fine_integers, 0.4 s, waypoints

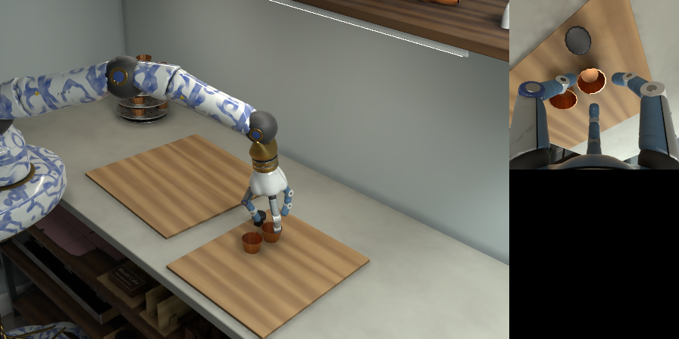R 480 -526 70, 13 -8 -99, 44 -89 13, 61, tips 0 -38 146, 33 19 147, -33 19 146. Base. Camera -437 -1337 917, 62 60 -50, 71 -71 4
47953,-52585,6952,29418,7022,1618,6093,0,-3842,14606,3338,1907,14651,-3334,1931,14624,0,0,0

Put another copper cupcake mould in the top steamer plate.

47933,-52575,3837,29446,6897,1610,6079,0,-3850,14604,3310,1901,14644,-3313,1925,14616,1,-11,-1
